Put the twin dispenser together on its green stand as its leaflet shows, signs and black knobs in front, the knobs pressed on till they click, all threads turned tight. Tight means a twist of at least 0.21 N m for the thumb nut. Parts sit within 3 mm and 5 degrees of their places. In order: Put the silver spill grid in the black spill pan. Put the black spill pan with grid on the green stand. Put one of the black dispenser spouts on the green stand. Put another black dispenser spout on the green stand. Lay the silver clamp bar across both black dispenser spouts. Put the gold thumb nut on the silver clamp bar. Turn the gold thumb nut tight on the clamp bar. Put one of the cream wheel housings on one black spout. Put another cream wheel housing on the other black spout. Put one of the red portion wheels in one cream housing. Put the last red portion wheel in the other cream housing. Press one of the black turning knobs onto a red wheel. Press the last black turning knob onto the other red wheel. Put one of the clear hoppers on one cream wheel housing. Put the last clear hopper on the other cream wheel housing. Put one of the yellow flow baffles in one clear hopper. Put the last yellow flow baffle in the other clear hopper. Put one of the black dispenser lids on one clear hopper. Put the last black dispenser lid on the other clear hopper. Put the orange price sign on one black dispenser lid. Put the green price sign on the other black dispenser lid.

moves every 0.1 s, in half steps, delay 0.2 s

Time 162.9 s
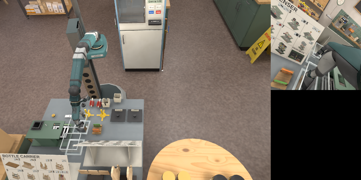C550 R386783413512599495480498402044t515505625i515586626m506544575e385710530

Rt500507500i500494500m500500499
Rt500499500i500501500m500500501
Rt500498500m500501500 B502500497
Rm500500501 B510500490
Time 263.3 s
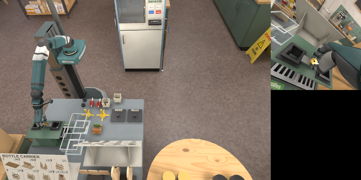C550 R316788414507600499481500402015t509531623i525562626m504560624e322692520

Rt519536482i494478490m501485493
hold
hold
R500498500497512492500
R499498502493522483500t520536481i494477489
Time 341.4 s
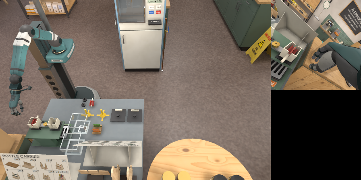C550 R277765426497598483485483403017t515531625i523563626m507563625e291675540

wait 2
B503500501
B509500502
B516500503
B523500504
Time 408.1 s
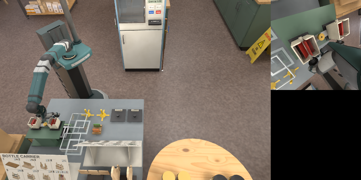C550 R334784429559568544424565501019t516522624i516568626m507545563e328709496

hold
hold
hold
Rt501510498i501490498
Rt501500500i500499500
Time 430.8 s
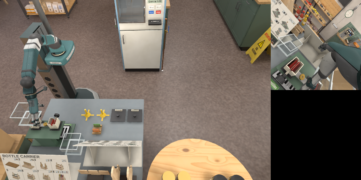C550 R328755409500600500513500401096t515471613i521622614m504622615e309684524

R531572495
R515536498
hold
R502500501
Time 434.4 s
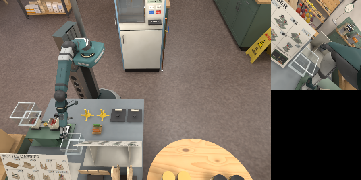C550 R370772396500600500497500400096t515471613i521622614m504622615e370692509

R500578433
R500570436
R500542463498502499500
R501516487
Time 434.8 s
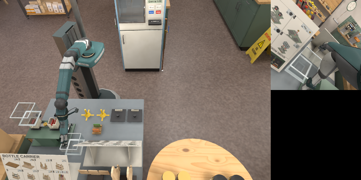C550 R370783386500600501497501400096t515471613i521622614m504622615e370706502

R500500497
hold
hold
hold
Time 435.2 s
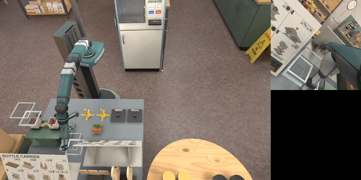C550 R370787383501600500496500400096t515471613i521622614m504622615e370718499

hold
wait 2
R499526502
R497550503
R497552500
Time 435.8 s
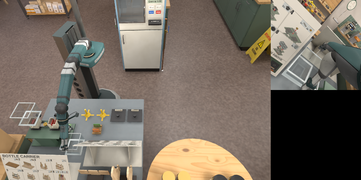C550 R370787383501600500496500400096t515471613i521622614m504622615e370718499

R498534499
R500516500
hold
hold
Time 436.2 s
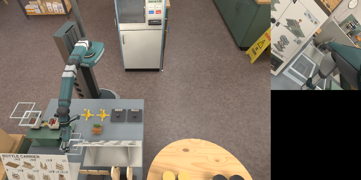C550 R370796383501600500496500400096t515471613i521622614m504622615e370723498

Rt500504503i500496504m500495504
Rt500505503
Ri500494504m500495504
Ri500492504m500495503
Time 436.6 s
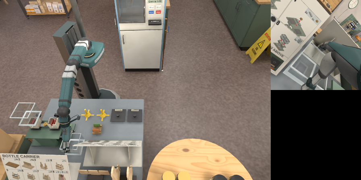C550 R370797383501600500496500400096t515472614i521621614m504621616e370723498

Ri500493504m500495503
Rt500502501i500499500m500495503
Rt500503502m500495503
Rt500504503m500495503
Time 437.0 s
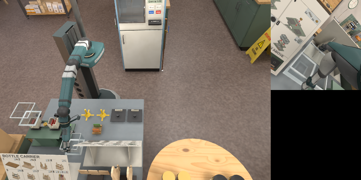C550 R370796383501600500496500400096t515477617i521614619m504614621e370723498

Rt501504502i500494503m500498500
Rt501511503i500490504m500495500
Rt501517505i500487505m500493500
Rm500493501
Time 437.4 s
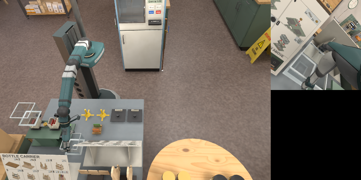C550 R370796383501600500496500400096t515478618i521614619m504612623e370723498

Rt500516505i500488505m500492502
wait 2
R499472504
R496440510
R492410525
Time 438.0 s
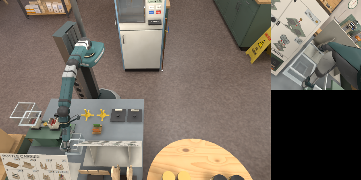C550 R370796383501600500496500400096t515481619i521613620m504611623e370723498

R487398542
R486396552500502500500
R487398555
R487398558
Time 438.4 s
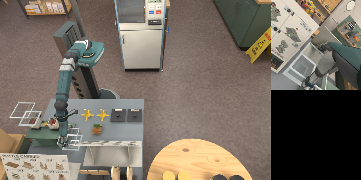C550 R369781387500600500496500400096t515481619i522613620m504611623e369706502

R487398558502502501500
R485398556
R487398555503502500500t499515504i499487504
R487398555501504498500
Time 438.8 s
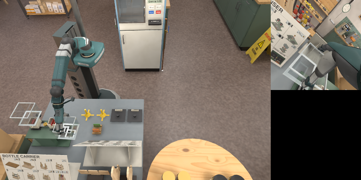C550 R366761399500600499494499400096t515481619i522613620m504611623e369685513

R487398558
R485398556502502501500
R485398556502502501500
R487398555
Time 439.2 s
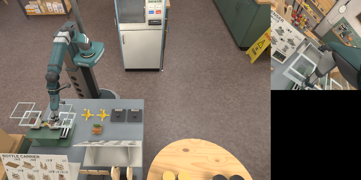C550 R364743409501600499492499400096t515481619i521613620m504611623e368671526

R485398553501504498500
R474406544501506498500
R461426527500508500500
R450482488500508500500t498515504i499488504m501491501
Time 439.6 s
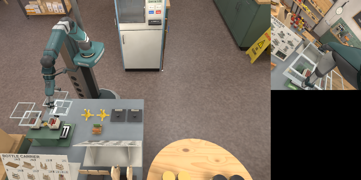C550 R361720422500600499490499400096t515481619i521613620m504611623e368662539

R447536451502508501500
R449572431502506501500
R451578428500506500500
R453576432499506502500
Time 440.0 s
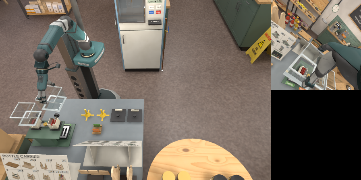C550 R352715421500600500485500401096t515481619i521613620m504611623e366663537

R455570436499506502500
R470546458
R488516484
hold
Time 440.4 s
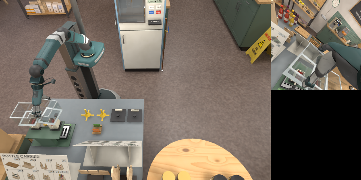C550 R343731406500600501481501402096t514481619i521613620m505611623e361676522

hold
hold
hold
R499498502
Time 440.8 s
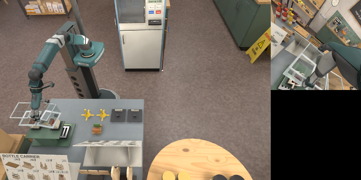C550 R341733404500600500480500402096t514481619i521613620m505611623e360678520

hold
hold
Rt500514504
hold
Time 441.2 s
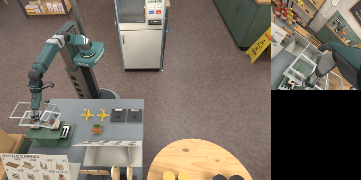C550 R341733404500600500480500402096t514481619i521613620m505611623e360678520

hold
B496500502
B485500509
B470499520
R495496503 B455499531
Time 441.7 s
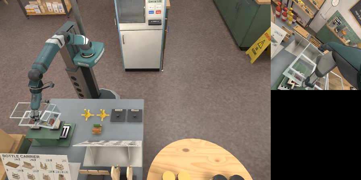C550 R341734404500600500480500402096t515481619i521613620m505611623e360678520

B445498537
R499498502500500500500 B441498540
B442498540
B449498534
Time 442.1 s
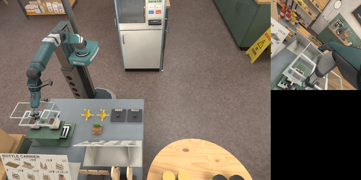C550 R339733408500600500488500401096t515481619i521613620m505611623e349678525

B460499526
B476499515
R503498500
hold
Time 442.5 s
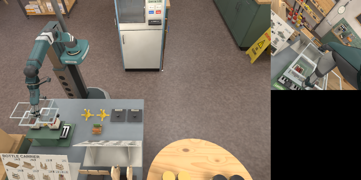C550 R336733412500600500498500400096t515481619i521613620m505611623e335678530

Rt499513504m500490502
hold
hold
R500498500
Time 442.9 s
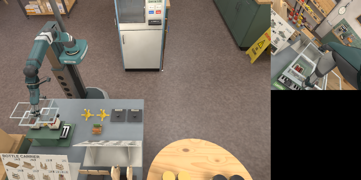C550 R336733413500600500499500400096t515481619i521613620m505611623e333678530

hold
hold
R499522502
R500544500498502499500
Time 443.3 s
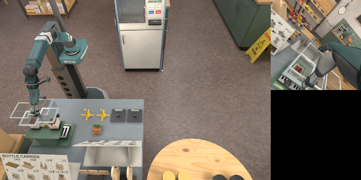C550 R336733413500600500499500400096t515480619i521612620m504611623e333678530

R500538500
hold
hold
hold
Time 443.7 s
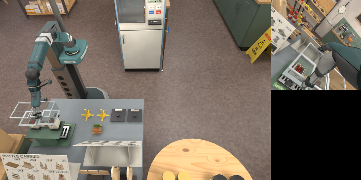C550 R336740412501600500498500400096t515480619i521612620m504611623e333679530

hold
hold
hold
hold
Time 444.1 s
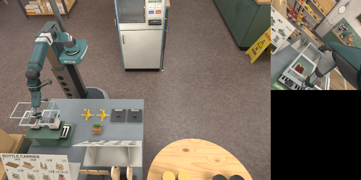C550 R336740413501600499498499400096t515480619i521612620m504611623e333678530

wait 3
R500498503
Rt498514504i500489504
hold
hold
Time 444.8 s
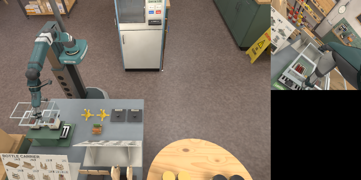C550 R336740413501600499498499400096t515480619i521612620m504611623e333678530

R502500501501502498500
R503502500
R503506500
R502510501
